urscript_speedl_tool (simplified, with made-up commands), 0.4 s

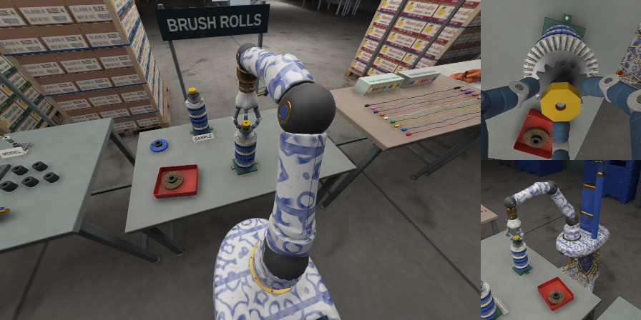R 25 431 566, 0 100 0, 2 0 -100, 48, tips 0 -32 146, 28 16 147, -28 16 147. Base. Head -17 50. Camera 724, 0 77 64, 100 0 0

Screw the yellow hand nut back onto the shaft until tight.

speedl(in_tool([-0.002, -0.001, -0.001, 0.00, -0.02, 0.05]), a=5)
rq_move(191)
set_thumb([0.000, 0.018, 0.003])
set_index([-0.017, -0.011, 0.000])
set_middle([0.020, -0.010, 0.000])
set_base([0.000, 0.000, 0.000])
set_head([0.00, 0.00])
